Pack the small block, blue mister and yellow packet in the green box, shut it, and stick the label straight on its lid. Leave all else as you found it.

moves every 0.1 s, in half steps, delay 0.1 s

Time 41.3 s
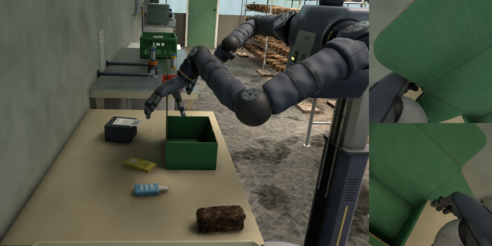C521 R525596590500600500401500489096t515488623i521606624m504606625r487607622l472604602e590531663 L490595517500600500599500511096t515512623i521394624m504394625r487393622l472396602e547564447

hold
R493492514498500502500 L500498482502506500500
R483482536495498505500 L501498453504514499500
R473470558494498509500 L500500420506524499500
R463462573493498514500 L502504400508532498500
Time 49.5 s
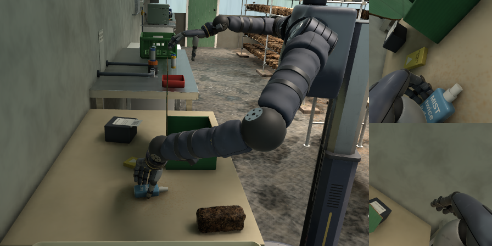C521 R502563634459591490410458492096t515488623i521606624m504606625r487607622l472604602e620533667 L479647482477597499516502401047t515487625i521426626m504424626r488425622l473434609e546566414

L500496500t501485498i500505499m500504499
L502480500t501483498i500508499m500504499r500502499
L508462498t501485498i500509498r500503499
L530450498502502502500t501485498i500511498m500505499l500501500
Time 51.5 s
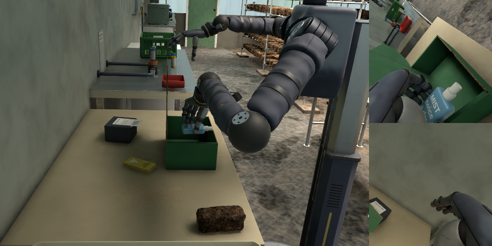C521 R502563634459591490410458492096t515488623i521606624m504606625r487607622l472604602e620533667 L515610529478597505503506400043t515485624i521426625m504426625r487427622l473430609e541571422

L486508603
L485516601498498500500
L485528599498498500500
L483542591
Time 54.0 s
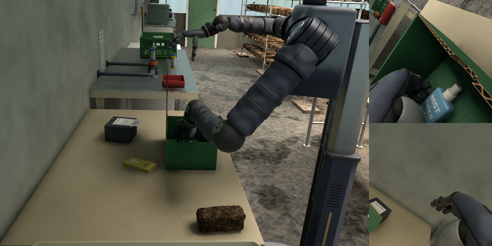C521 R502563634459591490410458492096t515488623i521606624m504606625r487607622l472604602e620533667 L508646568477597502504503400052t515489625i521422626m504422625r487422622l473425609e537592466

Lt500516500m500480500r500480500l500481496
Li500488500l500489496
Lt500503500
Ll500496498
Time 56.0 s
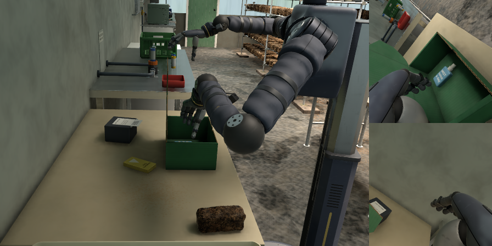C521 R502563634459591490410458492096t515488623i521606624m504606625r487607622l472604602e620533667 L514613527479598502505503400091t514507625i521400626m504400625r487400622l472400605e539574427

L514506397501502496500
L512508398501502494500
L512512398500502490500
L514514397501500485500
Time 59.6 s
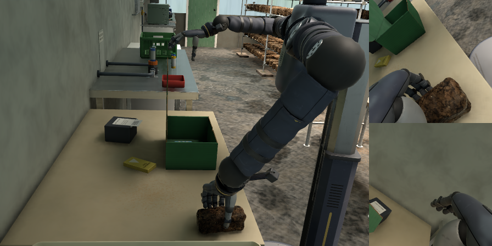C521 R502563634459591490410458492096t515488623i521606624m504606625r487607622l472604602e620533667 L534641442500600500515500401058t515490624i521418625m504416625r487420622l473422609e568526395

Lt500493500i500502500m500502500l500498500
Lt501487499i500504499m500503499
Lt501484498i500507499m500504499r500502500
L500496500t500486499
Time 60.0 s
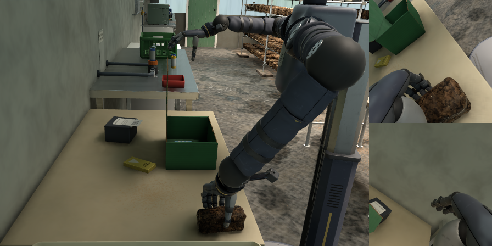C521 R502563634459591490410458492096t515488623i521606624m504606625r487607622l472604602e620533667 L534641442500600500515500401055t516488624i521418625m504418625r487419622l473421609e569526395

L498480502t500485499i500510500m500505500r501503499l500501500
L498458509
L493440528502502500500
L490432551502504498500m500503499
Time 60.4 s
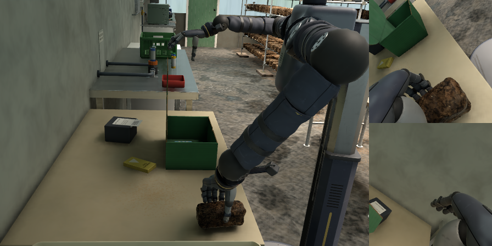C521 R502563634459591490410458492096t515488623i521606624m504606625r487607622l472604602e620533667 L533635443500600500515500401054t516488625i521419626m504419625r488419621l473422609e570523395

L483448577502508498500
L476472596504508497500
L472488605503508495500
L472490604504506497500
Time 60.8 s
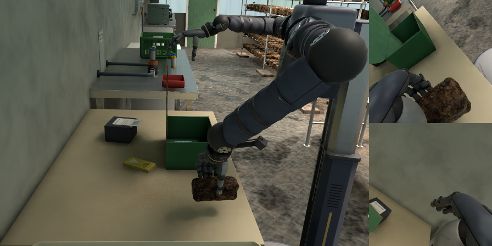C521 R502563634459591490410458492096t515488623i521606624m504606625r487607622l472604602e620533667 L529626461502600502510501400054t516488625i521419626m504419625r488419621l473422609e569523395

L473480601502504500500
L477468600502502500500
L485454597
L494446595500500500500
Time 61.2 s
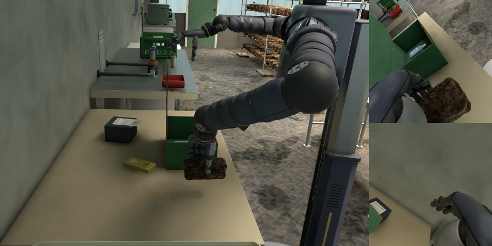C521 R502563634459591490410458492096t515488623i521606624m504606625r487607622l472604602e620533667 L523621483503600503506503400054t516488625i521419626m504419625r488419621l473422609e561538398

L502442593e455542529
L512442591500502498500
L514446593
L509454598
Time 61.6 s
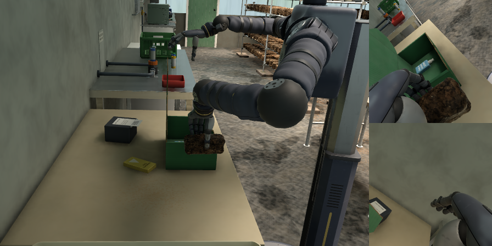C521 R502563634459591490410458492096t515488623i521606624m504606625r487607622l472604602e620533667 L524609503504600502505502400054t516488625i521419626m504419625r488419621l473422609e551548404

L498468600498500500500
L484482603
L469502602498502502500
L462520595499502504500
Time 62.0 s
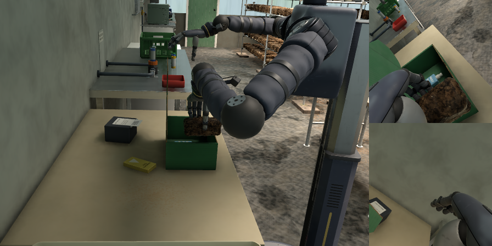C521 R502563634459591490410458492096t515488623i521606624m504606625r487607622l472604602e620533667 L523604522504600501505501400054t516488625i521419626m504419625r488419621l473422609e536561420

L461542581501500506500
L466564566501498506500
L476586544e497534545
L486598523
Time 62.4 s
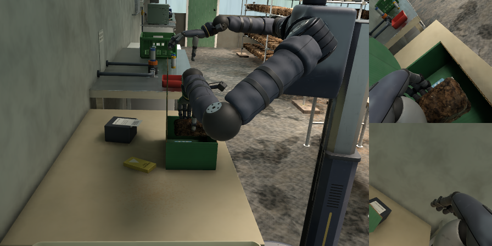C521 R502563634459591490410458492096t515488623i521606624m504606625r487607622l472604602e619533667 L514613540501600500505500400054t516488625i521419626m504419625r488419621l473422609e527571438

L493592507
L500580500
L502558498
L502540498
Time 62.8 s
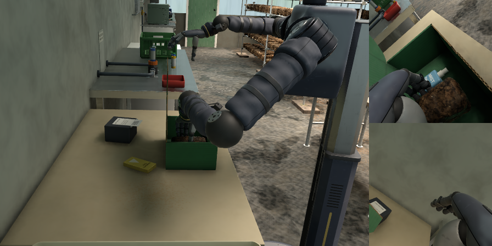C521 R502563634459591490410458492096t515488623i521606624m504606625r487607622l472604602e620533667 L512634544501600500505500400054t516488625i521419626m504418625r488419621l473422609e530578443

L500528498
L500524498
L500512500
hold
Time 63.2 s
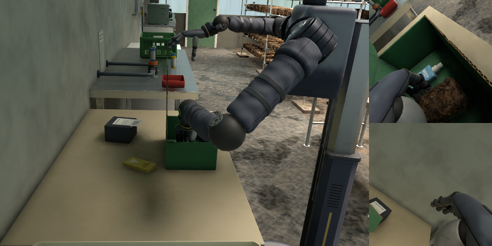C521 R502563634459591490410458492096t515488623i521606624m504606625r487607622l472604602e620533667 L512640544500600501505501400054t516488625i521419626m504418625r488419621l473422609e532580443

Lt500484498i499509499m501503500r499502500
hold
L502502498t500488499i500507499
Lt500496500i500502500m500501500r501501500
L500502500498500500500t500501500i501499500m499499500r501499500l500499500
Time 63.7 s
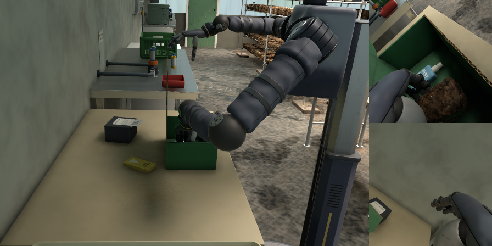C521 R502563634459591490410458492096t515488623i521606624m504606625r487607622l472604602e620533667 L512640544500600500505500400055t515488625i521418625m505418625r487419621l473422609e532580443

L500502500t500502500i500498500m499498500r501498500l500497500
Lt500503500i500497500m500497500r500497500l500496500
Lt500504500i500496500m500496500r500496500l500495500
Lt500512500i500489500m500488500r500488500l500485497
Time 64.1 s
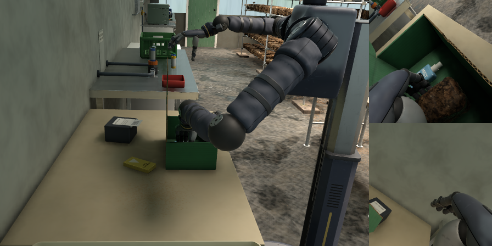C521 R502563634459591490410458492096t515488623i521606624m504606625r487607622l472604602e620533667 L512640544500600499505499400060t515491625i521415626m504416625r488417621l473418609e532580444

Lt500514500i500487500m500487500r500486500l500484496
Lr500488500
hold
L500496500
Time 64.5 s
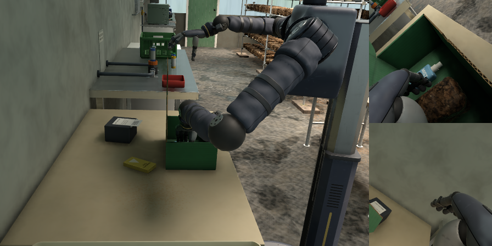C521 R502563634459591490410458492096t515488623i521606624m504606625r487607622l472604602e620533667 L512640544500600499505499400087t515505625i521402626m504403625r488402622l473402606e532580444

L500482500
L500462500
L500438500
L502420500
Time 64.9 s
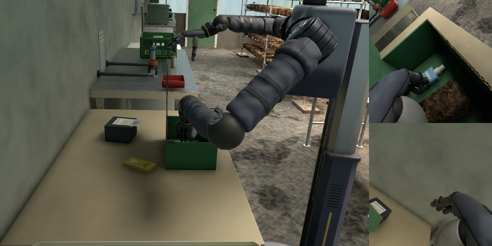C521 R502563634459591490410458492096t515488623i521606624m504606625r487607622l472604602e620533667 L512635544500600499505499400088t515505625i521401626m504402625r488401622l473402605e531579443

L506406501502502500500
L513400502502502502500
L529404502503504504500
L547414499505506503500
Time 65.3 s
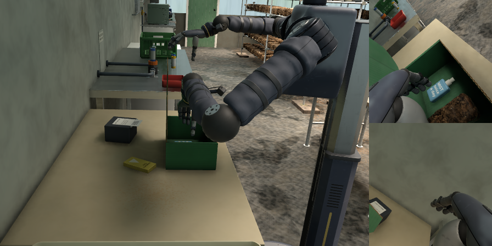C521 R502563634459591490410458492096t515488623i521606624m504606625r487607622l472604602e620533667 L515614544499600501504501400088t515505625i521401626m504402625r488401622l473402605e527573441

L553444471507512503500
L549476439507516505500
L526508413507516503500
L501526402504514499500
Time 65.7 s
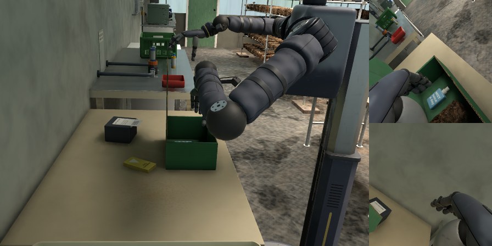C521 R502563635459591490410458492096t515488623i521606624m504606625r487607622l472604602e620533667 L525604536495600506494506400088t515505625i521401626m504402625r488401622l473402605e529568433

L482536402504512497500
L473538405502512498500
L469540406502510498500
L467540407502510498500
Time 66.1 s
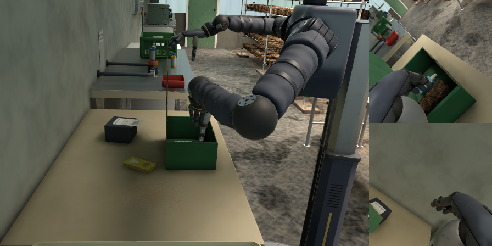C521 R502563634459591490410458492096t515488623i521606624m504606625r487607622l472604602e620533667 L521612515497600509485508401088t515505625i521401626m504402625r488401622l473402605e541559414

L465540407502510500500
L463540407502512500500
L458542411500512498500
L455542415500512498500
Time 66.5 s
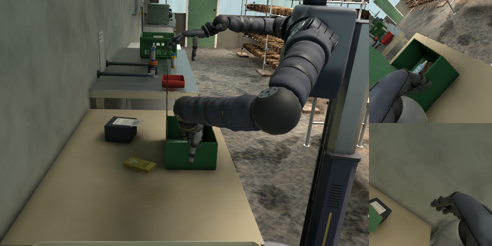C521 R502563634459591490410458492096t515488623i521606624m504606625r487607622l472604602e620533667 L514621494499599511478510403088t515505625i521401626m504402625r488401622l473402605e549552406

L451542418502512500500e500500500
L446542421500512500500
L433542432500514500500
L425540452500516500500
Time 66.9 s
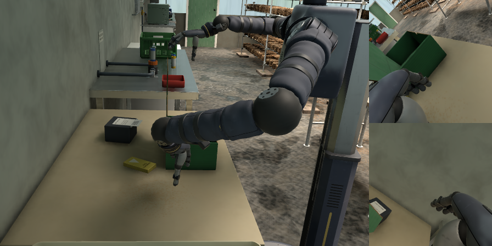C521 R502563634459591490410458492096t515488623i521606624m504606625r487607622l472604602e620533667 L503630477501599511470511405088t515505625i521401626m504402625r488401622l473402605e550553406

L419528494498514502500
L420514536497512505500
L431502571495510507500
L444492589495508507500e442516567
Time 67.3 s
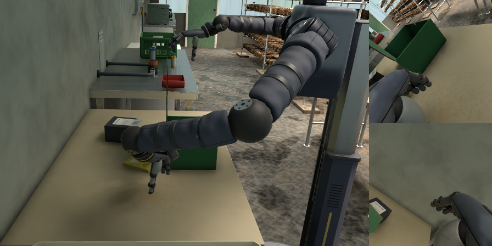C521 R502563634459591490410458492096t515488623i521606624m504606625r487607622l472604602e620533667 L488635476501599512461511409088t515505625i521402626m504402625r488401622l473402605e539562417

L456488596497506507500e447508564
L460486598497504507500
L467486598497504507500
L469486600497502507500
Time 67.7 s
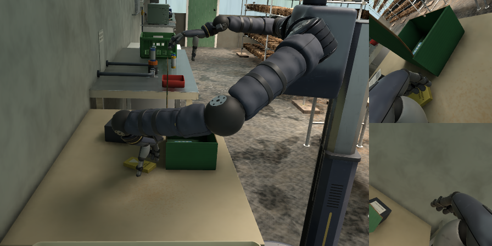C521 R502563634459591490410458492096t515488623i521606624m504606625r487607622l472604602e620534667 L476633499497600509456507411088t515505625i521402626m504402625r488401622l473402605e528565432

L471488600497502507500
L474492595
L481502577499502504500
L488512553
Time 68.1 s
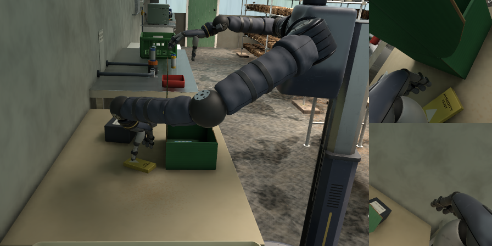C521 R502563634459591490410458492096t515488623i521606624m504606625r487607622l472604602e620534667 L469631519494600507454503411088t515505625i521402626m504402625r488401622l473402605e519566448

L493510528
hold
hold
hold
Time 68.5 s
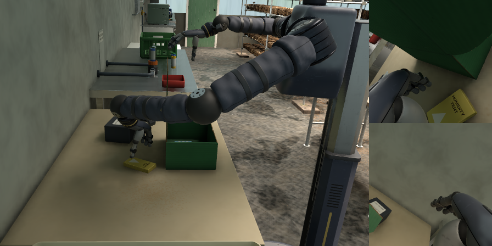C521 R502563634459591490410458492096t515488623i521606624m504606625r487607622l472604602e620534667 L468632525492599507454503411088t515505625i521402626m504402625r488401622l473402605e517567455

L498520498t500497500i500504500m500504500r500504500l500501501
L496542499t500496500m500505500r500505500l500502501
L496556501i500504500m500505500l500503501e504514528
L496554503t500497500i500504500m500505500r500505500l500505502e502512530
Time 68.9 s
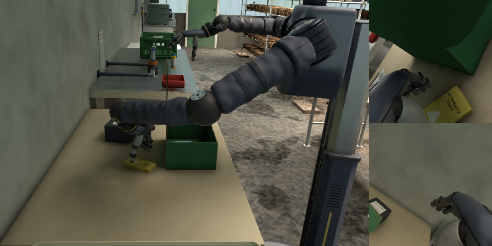C521 R502563634459591490410458492096t515488623i521606624m504606625r487607622l472604602e620534667 L467638524493599507454503411081t515502625i521405626m504406625r488405622l473404606e518569457

L498544500t500497500i500504500m500505500r500505500l500505502
L500530500t500497500i500504500m500505500r500505500l499506501
L500514500t500497500i500504500m500505500r500505500l499505501
Lt500497500i500504500m500505500r500505500l499503500
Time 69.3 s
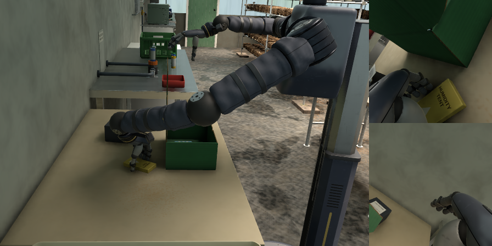C521 R502563634459591490410458492096t515488623i521606624m504606625r487607622l472604602e620533667 L467647525493599507454503412072t515498625i521410626m504412625r488411622l473413610e518572463

Lt500497500i500504500m500505500r500505500l499499499
Lt500497500i500504500m500505500r500505500l499497498
Lt500497500i500504500m500505500r500505500l499497498
Lt500497500i500504500m500505500r500505500l499497498
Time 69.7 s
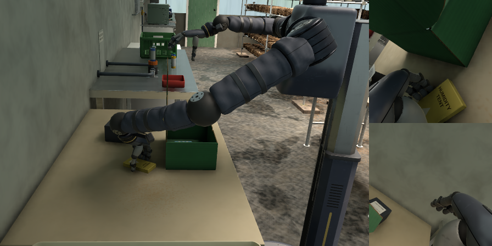C521 R502563634459591490410458492096t515488623i521606624m504606625r487607622l472604602e620533667 L467647525492599507454503411063t515495625i521415626m504418625r488417622l473417611e518572463

Lt499497500i500504500m500505500r500505500l499492498
Lt499497500i500505500m500505500r500505500
Lt500496500i500505500m500505500r500505500
Lt500501500i500505500m500501500r500505500
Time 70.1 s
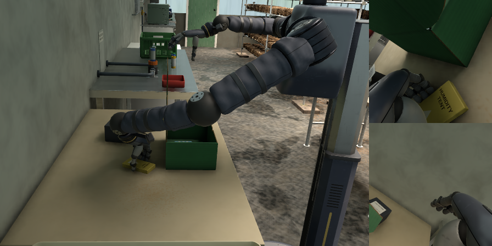C521 R502563634459591490410458492096t515488623i521606624m504606625r487607622l472604602e620533667 L467647525492599507454503411055t515492625i521420626m504423625r488423622l472411609e518572463

Li500505500r500505500
Li500505500m500499500r499500500
Li500506500
Lt500498500i500501500m500501500r500501500
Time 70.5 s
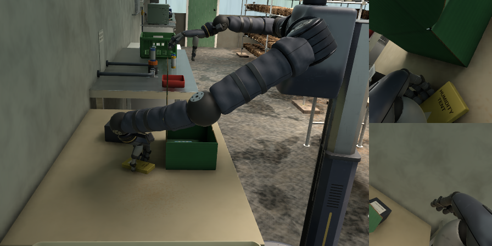C521 R502563634459591490410458492096t515488623i521606624m504606625r487607622l472604602e620533667 L467647525492599507454503411055t515494625i521425626m504424626r488427622l472410609e518572463

Lt500491500i500503499m500503499r500501500
Lt501485500i500505499m500505499r500502500
Lt501485499i500507498r500502499l500501500
Lt501485499i500509498m500505499r500503499
Li500510498
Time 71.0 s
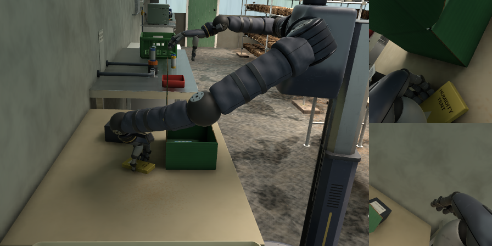C521 R502563634459591490410458492096t515488623i521606624m504606625r487607622l472604602e620533667 L467647525492599507454503411051t515492625i521426626m504425625r487426622l472410609e518572463

Lt500486499l500501500
Ll500502501
L502496500
L501480496
L501462485500500502500l500499500
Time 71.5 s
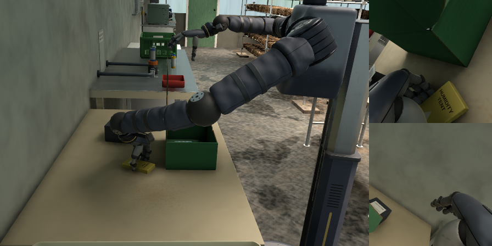C521 R502563634459591490410458492096t515488623i521606624m504606625r487607622l472604602e620533667 L467647525492599507454503411050t516492625i521426625m504426625r487427621l472412610e518572463

L504452460498498502500
L511454433496496503500
L519470409498494502500
L524488397499494504500e534484404
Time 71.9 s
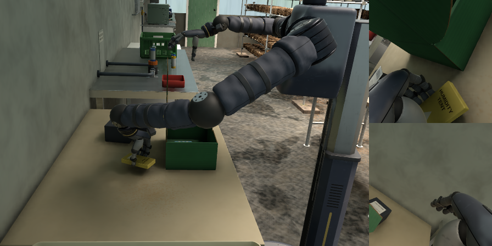C521 R502563634459591490410458492096t515488623i521606624m504606625r487607622l472604602e620533667 L468638517490599505455500411050t516492625i521426625m504426625r487428621l472412610e520569450

L530502394499494504500e542482406
L535506397498494502500e546482413
L546504403500494500500
L558494411502494500500
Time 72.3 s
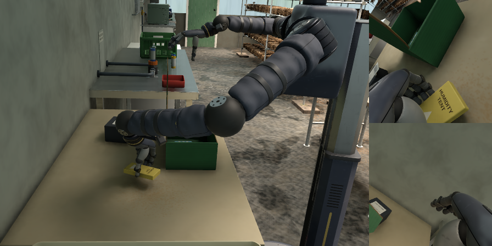C521 R502563634459591490410458492096t515488623i521606624m504606625r487607622l472604602e620534667 L475637494487599504459498409050t516492625i521426625m504426625r487428621l472412610e529565430

L573482426504494499500
L585468444506494499500
L590456470507494496500
L591448494509494494500
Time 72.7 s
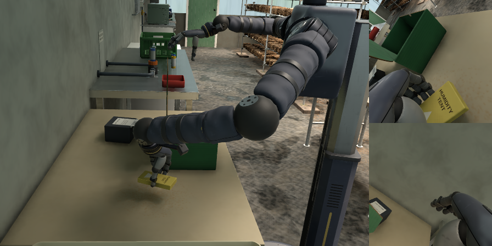C521 R502563634459591490410458492096t515488623i521606624m504606625r487607622l472604602e620534667 L490633478487599506464501407050t516492625i521427625m504426625r487428621l472412610e544558412

L584444522509494494500
L578444544507494495500
L566450564505492493500
L551454580505490495500e494494501
